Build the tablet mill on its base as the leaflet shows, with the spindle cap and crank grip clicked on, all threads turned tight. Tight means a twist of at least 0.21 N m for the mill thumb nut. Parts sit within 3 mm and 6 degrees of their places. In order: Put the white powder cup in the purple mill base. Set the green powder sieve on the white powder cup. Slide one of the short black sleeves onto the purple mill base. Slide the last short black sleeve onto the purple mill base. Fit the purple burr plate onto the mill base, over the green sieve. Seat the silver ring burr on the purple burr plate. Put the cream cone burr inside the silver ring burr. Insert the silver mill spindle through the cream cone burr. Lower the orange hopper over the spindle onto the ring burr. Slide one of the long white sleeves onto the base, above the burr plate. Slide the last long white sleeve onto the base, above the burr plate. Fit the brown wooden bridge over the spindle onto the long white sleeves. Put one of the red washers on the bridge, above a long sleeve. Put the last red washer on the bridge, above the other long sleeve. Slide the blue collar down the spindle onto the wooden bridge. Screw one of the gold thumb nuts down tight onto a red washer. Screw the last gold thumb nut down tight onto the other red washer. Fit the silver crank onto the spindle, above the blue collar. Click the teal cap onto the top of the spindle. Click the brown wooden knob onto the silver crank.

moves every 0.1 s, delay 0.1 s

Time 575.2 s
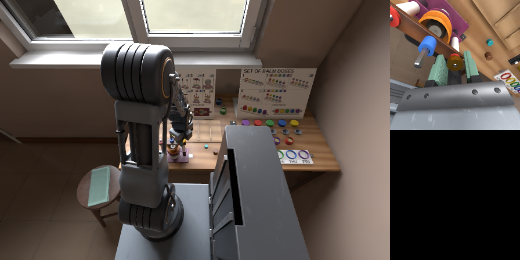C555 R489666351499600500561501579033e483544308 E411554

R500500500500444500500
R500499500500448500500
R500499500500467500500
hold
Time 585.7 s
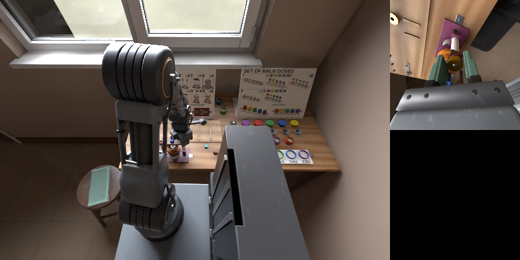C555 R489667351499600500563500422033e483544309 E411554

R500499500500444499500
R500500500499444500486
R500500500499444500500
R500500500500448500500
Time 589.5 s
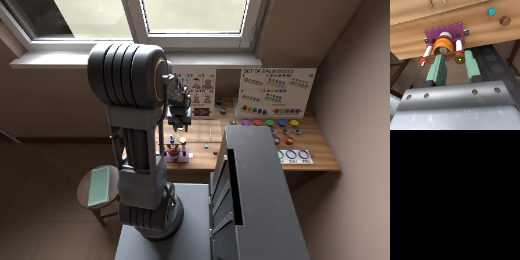C555 R488654360500600500600500500037e481541304 E411554

R493530545500488500500
R493532544500488500500
R493535542501488500500
R494539538501489500500
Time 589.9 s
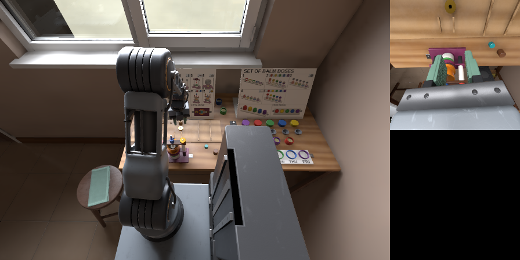C555 R484667381500600499598501519037e481553322 E411554

R495543531501491500500
R496547523501494500500
R498544515501496500500
R499535507
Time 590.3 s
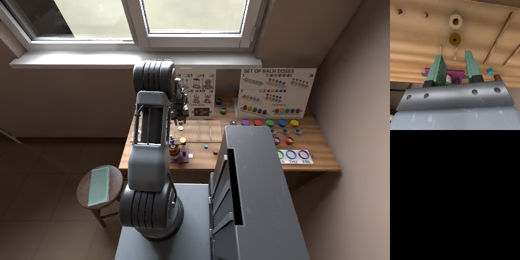C555 R481685393500600499595501531037e480569337 E411554

R500521502
R500509500
hold
hold
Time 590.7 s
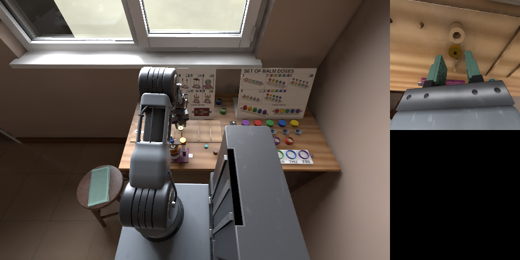C555 R481693394500600499595500532037e480576342 E411554

hold
R500509500
R500518500
R500521500
R500517500
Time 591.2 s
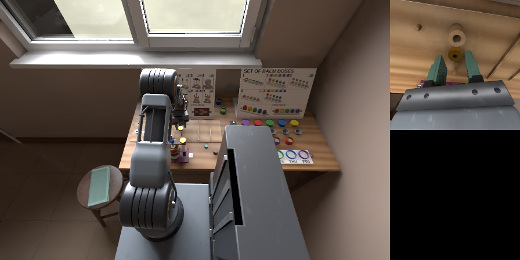C555 R481696394500600499595500532037e480579343 E411554

R500510499
hold
hold
R500500500500500500483
hold
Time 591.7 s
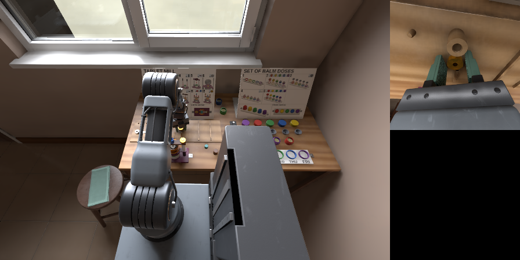C555 R481701394500600500595500532037e480583344 E411554

hold
hold
hold
hold
hold
R500500500500500500490
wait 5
R500488499500499500500
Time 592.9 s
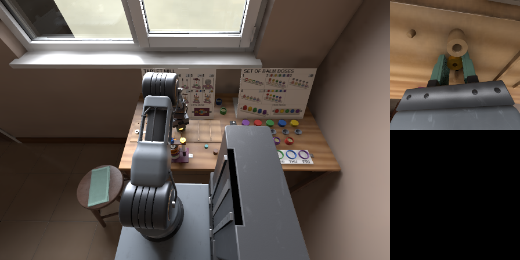C555 R481701394500600500595500532027e480583344 E411554

R499476497500497500500
R495464490500489500500
R491459482500480500500
R489458476500475500500
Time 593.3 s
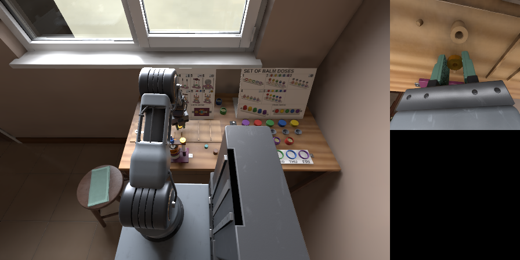C555 R480692392500600500592500538027e479575341 E411554

R489462473499472500500
R488466473499471500500
R488468473499470500500
R488468472499470500500
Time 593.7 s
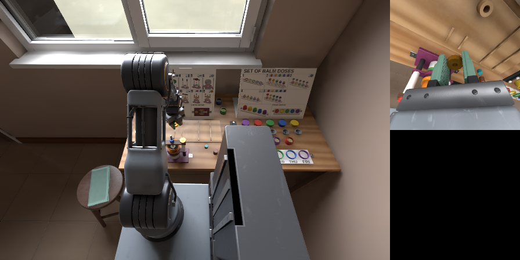C555 R476676382500600500570500571027e477559329 E411554

R488468472499471500500
R488469473500471500500
R488469473500470500500
R488470472499470500500
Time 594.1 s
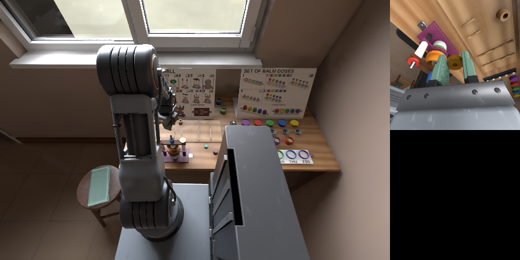C555 R471662370500600500534500594027e475548315 E411554

R488472472499471500500
R488478473499471500500
R488486475500472500500
R491502479500477500500
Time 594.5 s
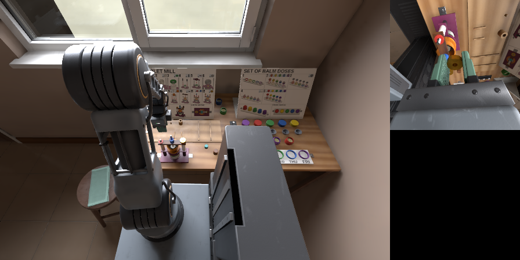C555 R466651358500600500491500600027e474540300 E411554

R493515485499484500500
R496522492499491500500
R498521497500496500500
R500513498
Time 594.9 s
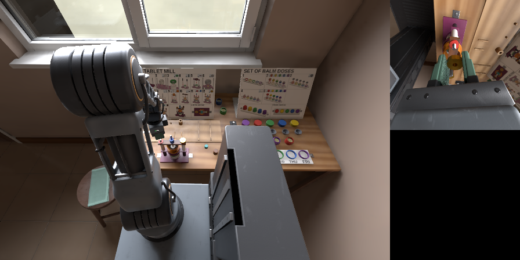C555 R464655351500600499466501594027e473539299 E411554

hold
hold
hold
hold
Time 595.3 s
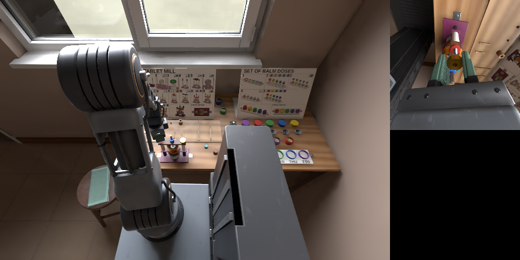C555 R464658351500600499465500594027e472540301 E411554

R500502500
R500504500
R500505501
R500505501
R500505500
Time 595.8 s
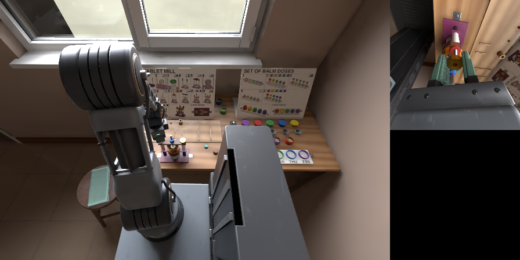C555 R464660351500600499465501594027e472541302 E411554

R500506500
R500506500
R500505500
R500504500
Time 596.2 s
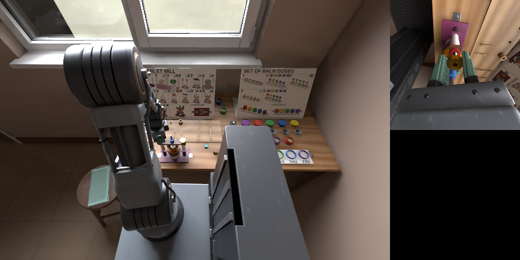C555 R464662351500600499465501594027e472542305 E411554

R500505500
R500505500
R500505500
R500505500
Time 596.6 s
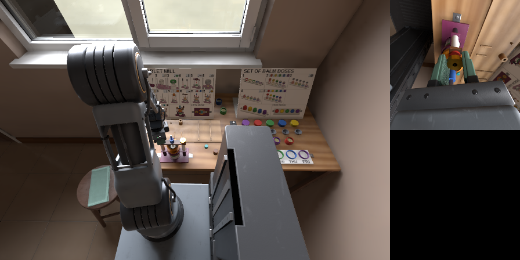C555 R464665351500600499465501594027e471543307 E411554

R500500500
hold
hold
hold
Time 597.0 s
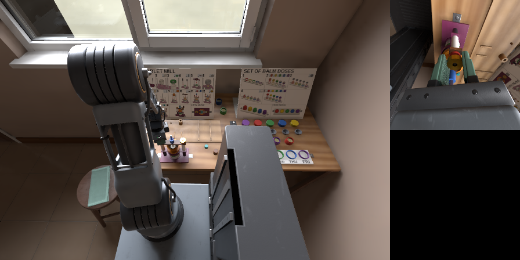C555 R464665351500600500465500594027e471543307 E411554

hold
hold
R500500500500521500500
R500500500500542500500
R500500500500551500500
